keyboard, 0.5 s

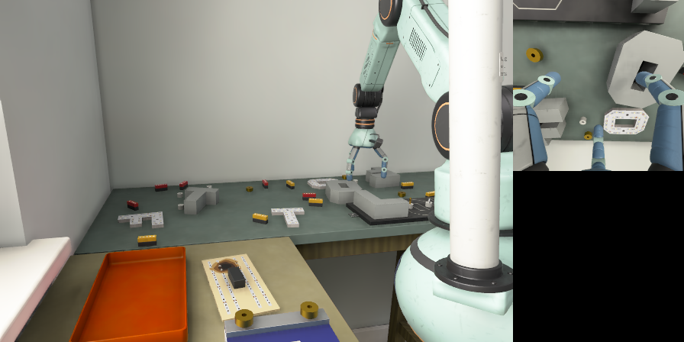R 347 309 1158, 1 100 -1, -95 1 30, 121, tips 0 -69 146, 59 34 147, -60 34 147. Base. Camera 381, 0 25 97, 100 0 0

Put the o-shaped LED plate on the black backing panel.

> a79 f12 w76 e2
